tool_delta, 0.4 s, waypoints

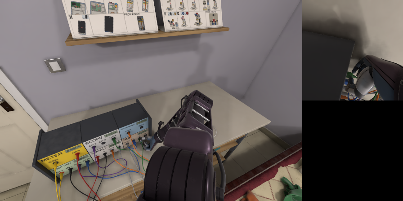R -69 659 409, -99 10 4, 9 98 -16, 6, tips 14 26 90, 15 53 92, 5 36 62, -8 34 55, -18 34 48. Base. Head -66 39. Camera 1503, 0 63 78, 100 0 0

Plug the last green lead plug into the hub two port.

R498501500500500500494t500504500i501493500m500500500r500500500l501499502 B500500500
